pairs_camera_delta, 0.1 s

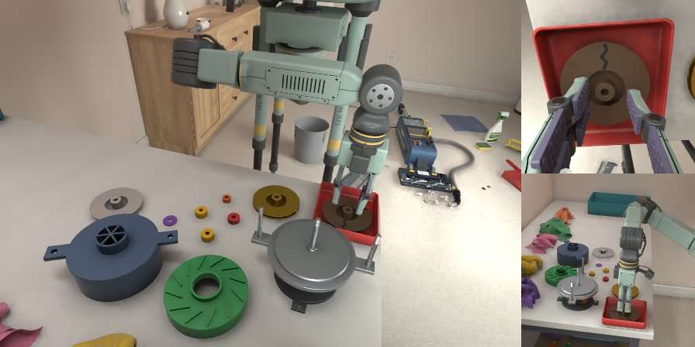R 191 54 671, -4 80 60, -93 -25 27, 39. Base. Camera 489, 4 -80 -59

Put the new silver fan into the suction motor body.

position x=-38 y=-24 z=-17 rotation rx=-0.1 ry=+1.5 rz=+1.1 | base forward=+0 left=+0 turn_left=+0.0
